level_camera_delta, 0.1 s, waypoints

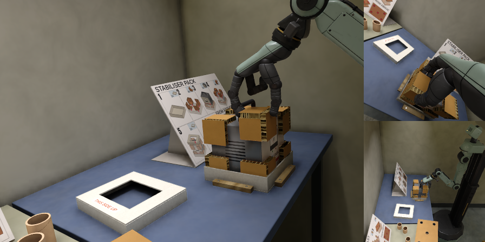R 170 143 691, 0 100 0, -80 0 60, 67, tips 19 13 149, 30 98 150, 8 99 150, -13 50 72. Base. Camera 354, -2 22 98, 99 10 0

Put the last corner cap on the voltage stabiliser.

R500503501501498500485t501505500i500497500m500499500r500500501 B499500500
